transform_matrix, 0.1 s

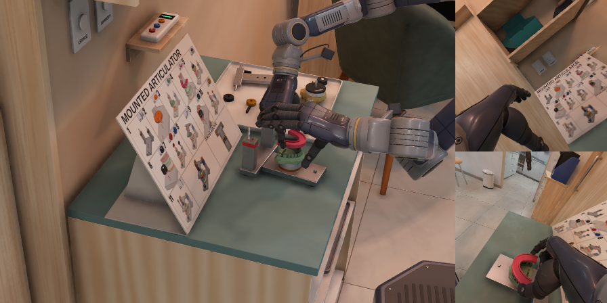R 535 90 102, -24 8 -97, 35 94 -1, 44, tips 15 7 125, 15 87 126, 6 45 63, -10 42 56, -21 41 51. L 532 387 278, 65 -18 -74, -71 19 -67, 96, tips 15 12 123, 21 -106 124, 4 -106 125, -13 -107 122, -28 -104 102. Base. Camera 493 1594 1054, 10 -82 -56, -99 -14 3
right matrix: -0.905 0.349 -0.242 0.535 0.340 0.937 0.077 0.090 0.254 -0.012 -0.967 0.102; gripper: 0.044; thumb: 0.015 0.007 0.125; index: 0.015 0.087 0.126; middle: 0.006 0.045 0.063; ring: -0.010 0.042 0.056; little: -0.021 0.041 0.051
left matrix: -0.256 -0.714 0.652 0.532 -0.967 0.187 -0.175 0.387 0.003 -0.675 -0.738 0.278; gripper: 0.096; thumb: 0.015 0.012 0.123; index: 0.021 -0.106 0.124; middle: 0.004 -0.106 0.125; ring: -0.013 -0.107 0.122; little: -0.028 -0.104 0.102
base: 0.000 0.000 0.000

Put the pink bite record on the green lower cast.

right matrix: -0.921 0.303 -0.247 0.535 0.293 0.953 0.076 0.092 0.258 -0.003 -0.966 0.090; gripper: 0.029; thumb: 0.015 0.019 0.124; index: 0.016 0.075 0.125; middle: 0.006 0.044 0.063; little: -0.021 0.040 0.052
left matrix: -0.257 -0.714 0.652 0.532 -0.967 0.187 -0.175 0.387 0.003 -0.675 -0.738 0.278
